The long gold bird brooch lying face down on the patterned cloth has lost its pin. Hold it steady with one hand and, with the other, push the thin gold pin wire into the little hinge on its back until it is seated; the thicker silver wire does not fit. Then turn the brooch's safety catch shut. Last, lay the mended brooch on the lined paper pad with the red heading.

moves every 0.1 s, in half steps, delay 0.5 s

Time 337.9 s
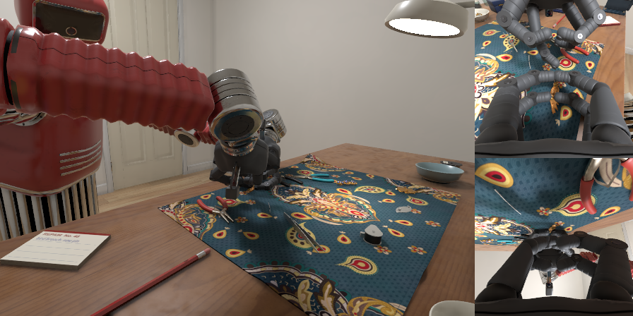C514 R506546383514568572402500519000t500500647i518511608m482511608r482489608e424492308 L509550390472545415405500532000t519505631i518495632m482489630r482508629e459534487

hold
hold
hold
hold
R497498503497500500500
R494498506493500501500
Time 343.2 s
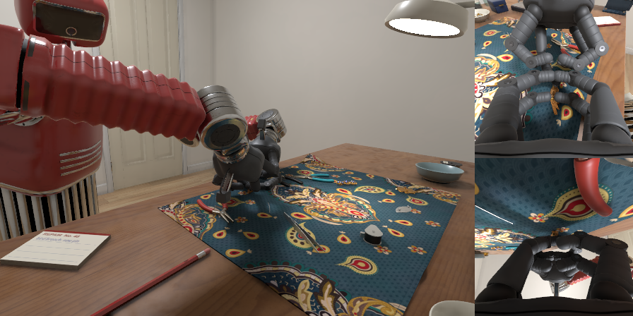C514 R508550387526569567407500536000t500504645i518511608m482511608r482489608e423491308 L509550390472545415405500531000t519505631i518495632m482489630r482508629e459534487

R497488497500504500500t499503499
R494492497500508500500t499505498
R492492494501512499500
R489492494501514499500t500502499
R487492496501518499500
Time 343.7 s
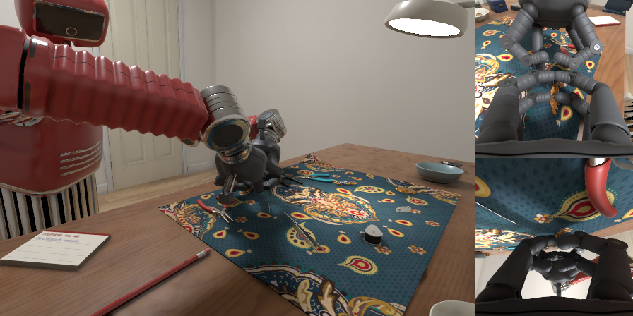C514 R509550386526569567407500536000t501495649i518511608m482511608r482489608e423491308 L509550390472545416405500532000t519505631i518495632m482489630r482508629e459534487

R487494499501518499500
R490494501503522497500
R492496503503526497500e480502489
R490496504503528497500e480506489
R489498506504530499500e483500492
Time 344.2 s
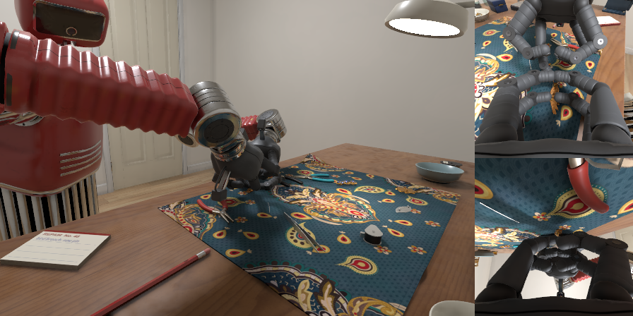C514 R508548385533569565411500545000t500500647i518511608m482511608r482489608e419490306 L509550390472546416405500532000t519505631i518495632m482489630r482508629e459534487

R490496507504528499500e487502493
R492498506503524497500e492508494
R493496504503518497500e494512494
R494496503501512499500
hold
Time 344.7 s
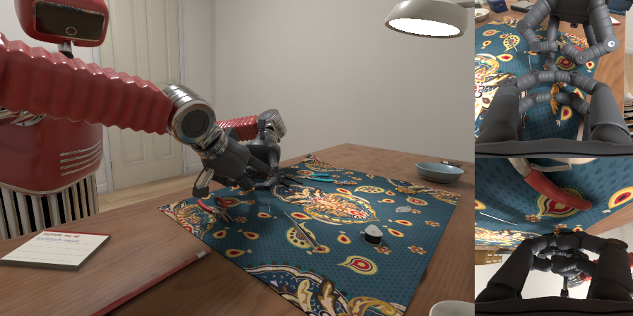C514 R506547385548567558422501563000t500500647i518511608m482511608r482489608e413489303 L509550390472545416405500532000t519505631i518495632m482489630r482508629e459534487

R499498499500502500500
hold
hold
hold
R500498500
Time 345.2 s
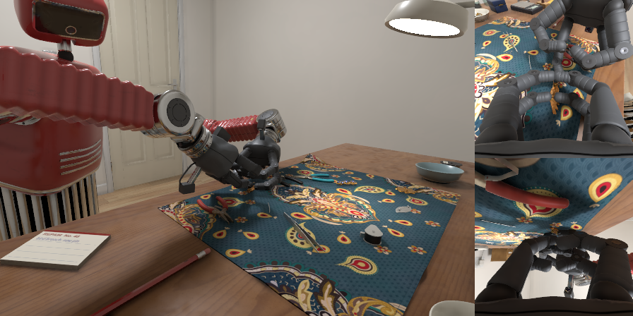C514 R504547386558564550434501575000t500500647i518511608m482511608r482489608e412490302 L509550390472545416405500532000t519505631i518495632m482489630r482508629e459533487

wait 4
L500496500
L500492500
L497490500
L497488500
L497488500
L500488500
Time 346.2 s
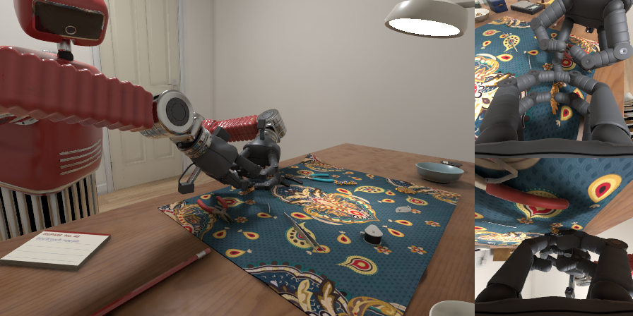C514 R505547386558564550434500575000t500500647i518511608m482511608r482489608e412491302 L509550390472545416405500532000t519505631i518495632m482489630r482508629e459533487

hold
L497494500t499495497i500508496m500504498r500498499
L497496500t499498498i500505497m500502499r500499500
Lt500498498
hold
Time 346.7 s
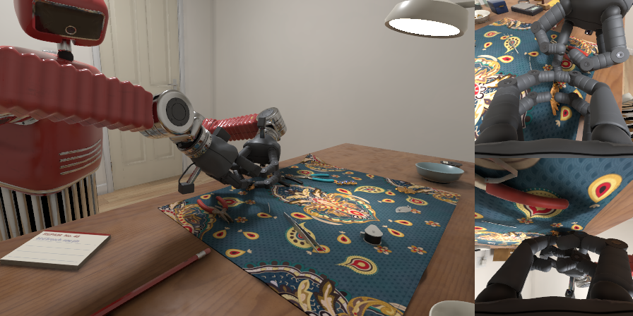C514 R505547386558564550434500575000t500500647i518511608m482511608r482489608e412491302 L509548390472545415405500532000t519505631i518495632m482489630r482508629e459532487

hold
Lt500498498i500504497r500499499
R496492499
R492484494
R487472487e479516487 Lt500498498
